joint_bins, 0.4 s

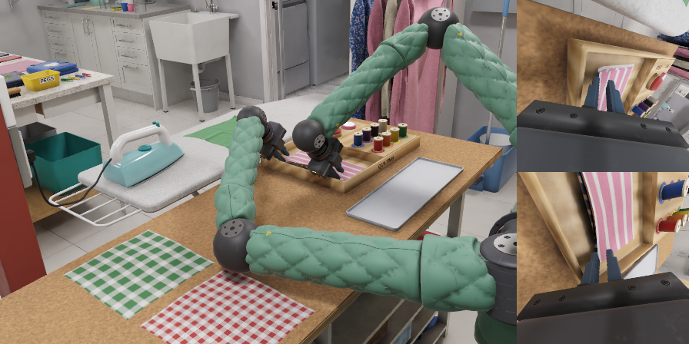R joints 126 25 -126 113 -73 101 79, 663 -159 36, -6 -64 -77, -7 -76 64, 14. L joints 83 16 -71 78 102 -71 -127, 873 -178 36, -6 -64 -77, -7 -76 64, 14. Torso joints 445. Base. Camera -46 1071 706, 58 -70 -42, -79 -61 -5

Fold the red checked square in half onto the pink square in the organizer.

132 122 133 122 136 132 126 33 131 133 133 130 132 121 128 32 129 128 128 128
